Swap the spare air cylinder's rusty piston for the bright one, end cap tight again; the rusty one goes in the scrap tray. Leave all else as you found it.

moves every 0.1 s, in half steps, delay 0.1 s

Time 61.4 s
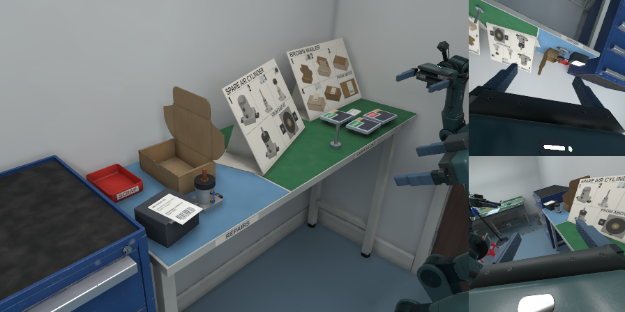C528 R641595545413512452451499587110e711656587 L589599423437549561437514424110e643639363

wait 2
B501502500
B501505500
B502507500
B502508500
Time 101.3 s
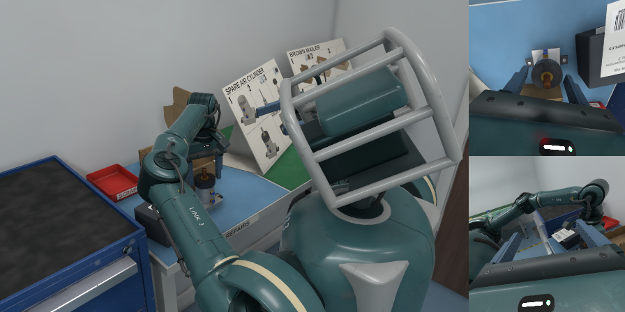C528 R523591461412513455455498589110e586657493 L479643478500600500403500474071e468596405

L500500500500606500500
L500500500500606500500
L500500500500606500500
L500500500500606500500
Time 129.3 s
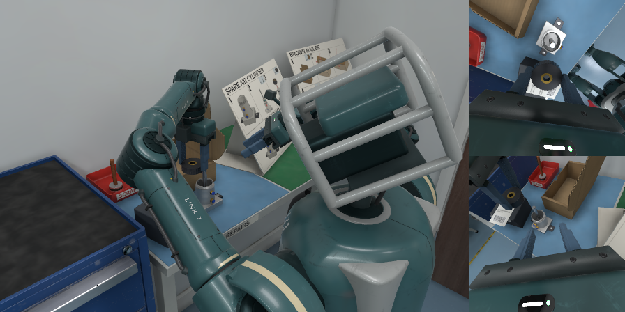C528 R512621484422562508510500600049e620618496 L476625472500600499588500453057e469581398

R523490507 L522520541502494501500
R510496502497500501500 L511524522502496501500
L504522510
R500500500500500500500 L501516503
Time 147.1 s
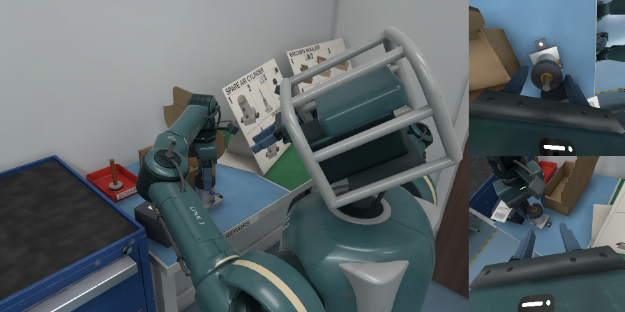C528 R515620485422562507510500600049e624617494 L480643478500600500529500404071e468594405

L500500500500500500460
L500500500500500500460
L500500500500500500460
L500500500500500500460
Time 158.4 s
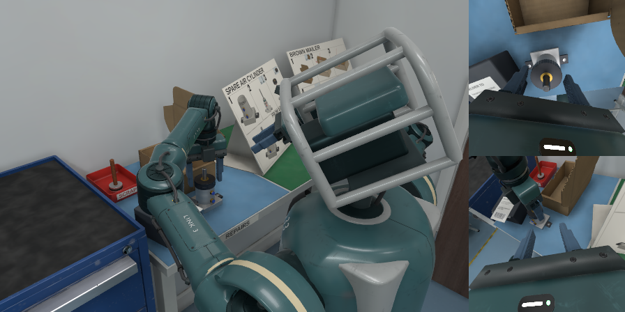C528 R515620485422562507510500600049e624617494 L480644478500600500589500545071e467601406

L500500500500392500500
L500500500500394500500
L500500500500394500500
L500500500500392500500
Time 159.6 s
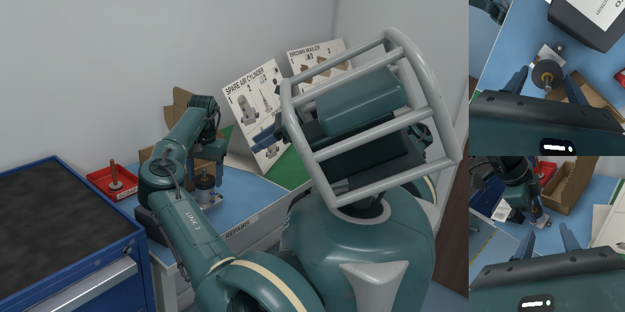C528 R515620485422562508510500600049e624617494 L480644478501600499401501513071e467599406

L500500500500394500500
L498500499500394500500
L498500499500392500500
L500500500499394502500
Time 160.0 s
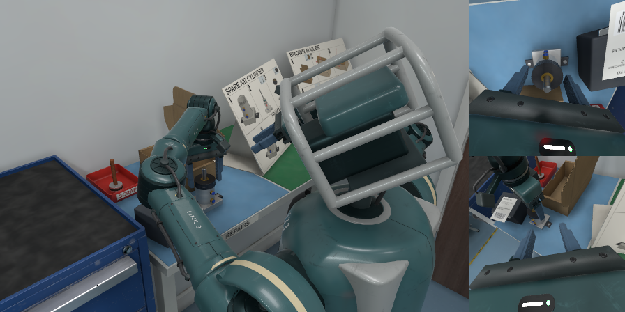C528 R515620485422562507510500600049e624617494 L479644478501600499422500437071e467598405

L500500500499392502500
L502500501500394500500e503486497
L500500500500400500500
L500500500500418500500
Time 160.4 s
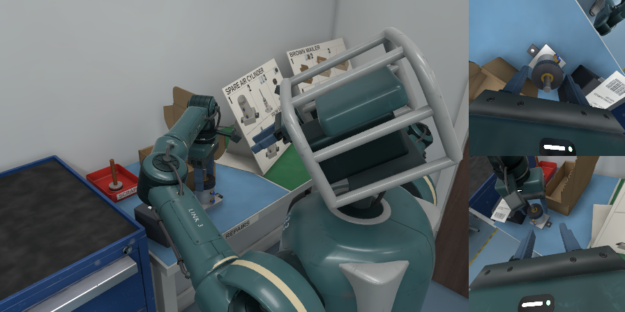C528 R515620485422562507510500600049e624617494 L480644478501600499483499402071e468596405

L500500500500440500500
L500500500499470502500
hold
L500500500500500500500
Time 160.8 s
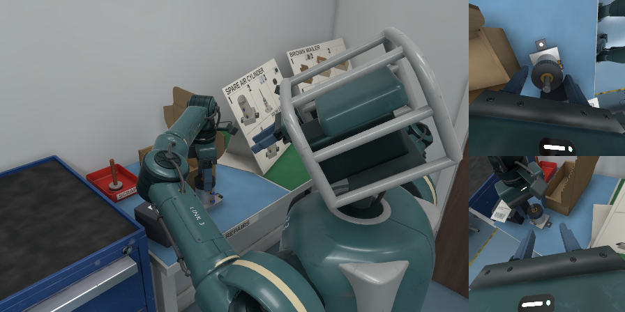C528 R515620485422562507510500600049e624617494 L480644478500600499528499404071e469595405

L500500500500500500460
L501500498500500500460
L500500500500500500460
L500498500500500500460
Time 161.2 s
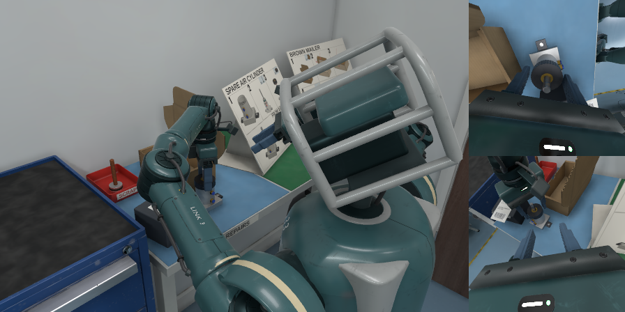C528 R515620485422562507510500600049e624617494 L480644478500600499528500404058e468595405

L500498500500500500490
L500498500500500500490
L500498500500510500490
L500500500500536500500
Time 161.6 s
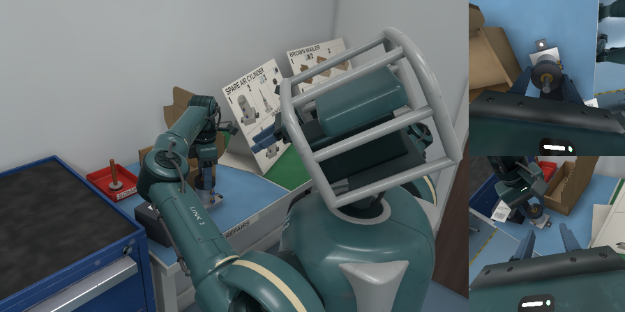C528 R515620485422562508510500600049e624617494 L480644478500600499527499404057e468595405

L500498500500562500500
L500498500501586498500
L500498500501600498500
L500498500500604500500
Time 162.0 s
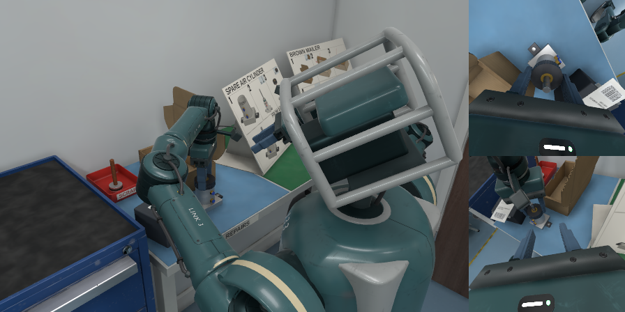C528 R515620485422562507510500600049e624617494 L480644478500600499465500406057e468596405

L499498502500606500500
L499498502500606500500
L499498502500606500500
L499498502501606498500
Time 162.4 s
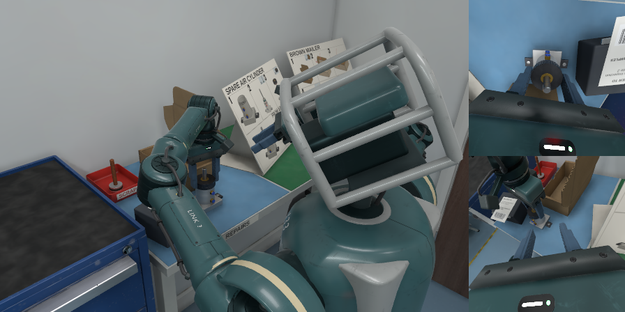C528 R515620485422562508510500600049e624617494 L479644478500600499408500460057e467598405

L501498503503606499500
L501498503503606499500
L501498503501606498500
L501498503501606498500
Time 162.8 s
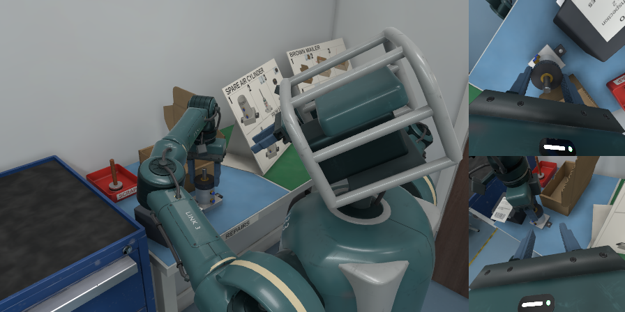C528 R515620485422562507510500600049e624617494 L479644478500600499408500538057e467599405

L501498503501608498500
L502498501501608498500
L502498501501604498500
L502498501498606499500
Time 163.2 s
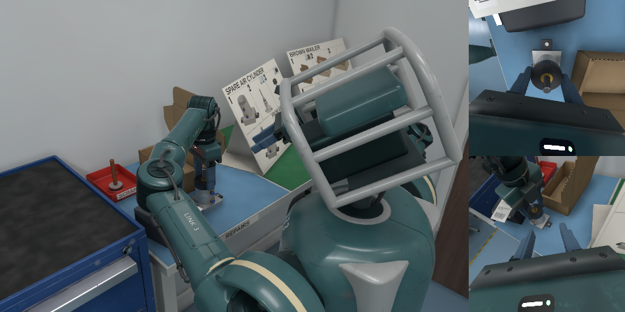C528 R515620485422562507510500600049e624617494 L479645478500600500464500593057e466600405

L504498501498606499500
L502498501498608499500
L502498501498600499500
L502498501500584500500
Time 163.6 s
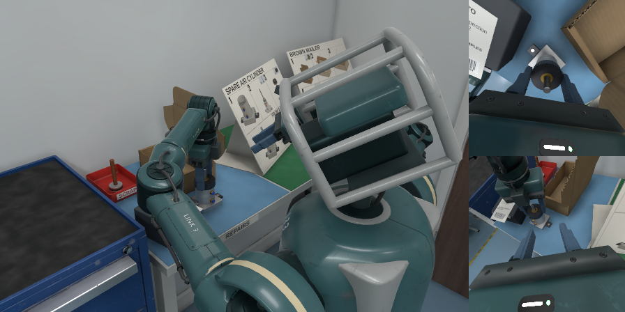C528 R515620485422562507510500600049e624617494 L479645478500600500541500591057e466601406

L502498501500566500500
L502498501500554500500
L502498501500552500500
L502498501500558500500
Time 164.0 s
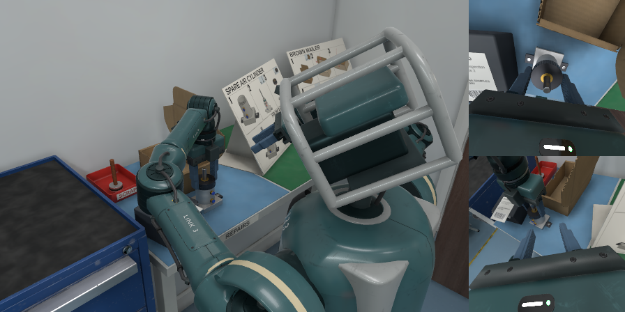C528 R515620485422562507510500600049e624617494 L479645478500600500576500565057e466602406

L503498499500566500500
L503498499500568500500
L502498501498566499490
L502498501498558499490
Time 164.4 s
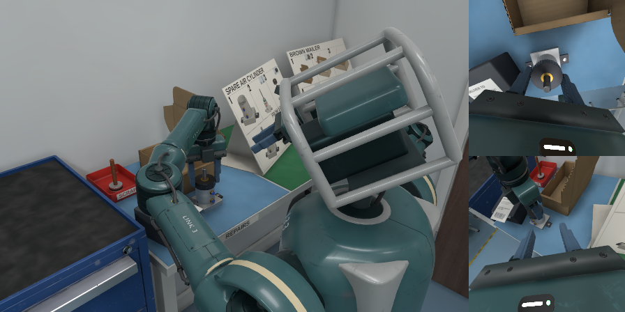C528 R515620485422562507510500600049e624617494 L479644478500600499597500523058e467602406

L502500501500544500490
L502500501502526501500
hold
hold
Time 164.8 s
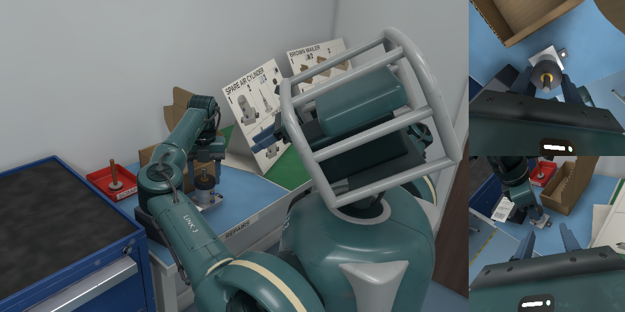C528 R515620485422562507510500600049e624617494 L479644478500600500600500503058e467602406

hold
hold
L502500501498502499510
L502500501498502499508
L498500499500500500500
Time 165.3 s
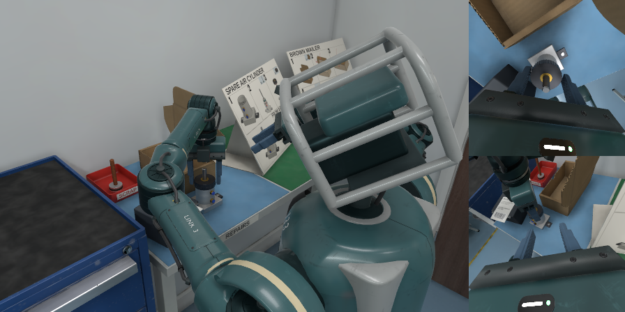C528 R515620485422562508510500600049e624617494 L480644478500600499600500502066e467602406

hold
L498500499500490500504
L500500500500464500500
L500500500500442500503
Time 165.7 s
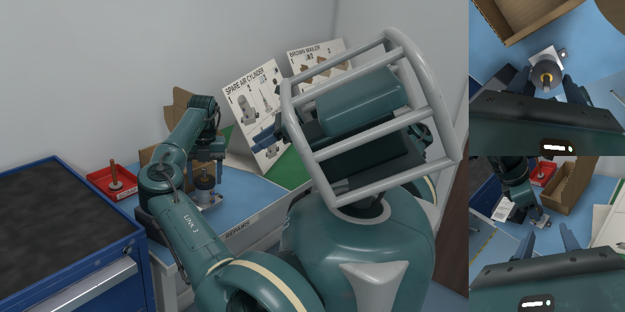C528 R515620485422562508510500600049e624617494 L480644478500600499599500515066e467602406

L500500500500434500500
L500500500500446500500
L500500500500472500500
L500500500500492500500
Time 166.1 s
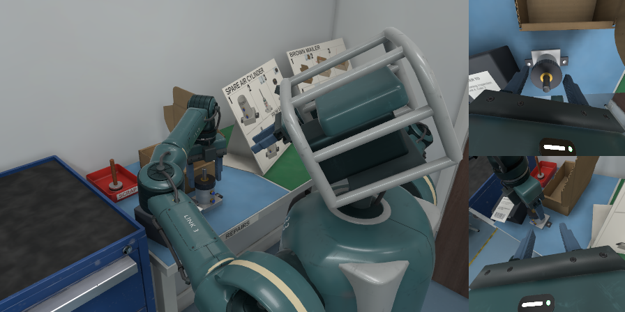C528 R515620485422562508510500600049e624617494 L480644478500600499587500549069e467602406

hold
L500500500500500500460
L500500500500500500460
L500500500500500500460
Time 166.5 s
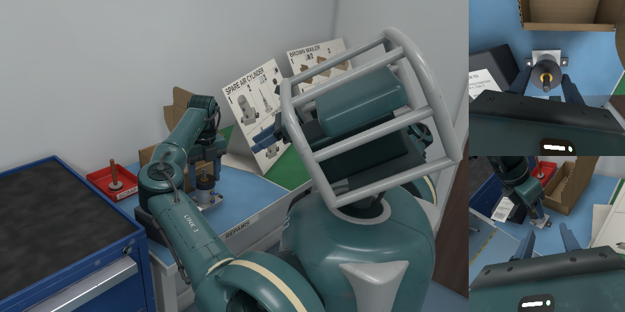C528 R515620485422562507510500600049e624617494 L479644478500600499586500551058e467602406

L502500501500502500490
L502500501500510500490
L502500501500530500490
L502500501501548498500
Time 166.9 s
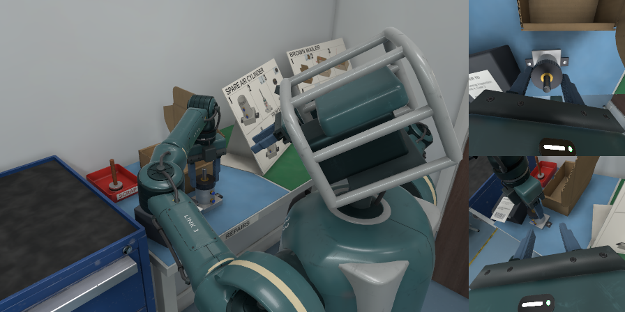C528 R515620485422562507510500600049e624617494 L479644478500600499588500547058e467602406

L502500501501556498500
L502500501500548500500
L502500501500528500500
hold
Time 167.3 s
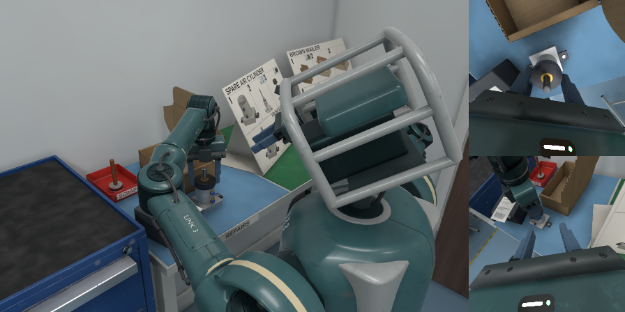C528 R515620485422562507510500600049e624617494 L479644478500600499599500516058e467602406

hold
L503500499500504500510
hold
L500500500
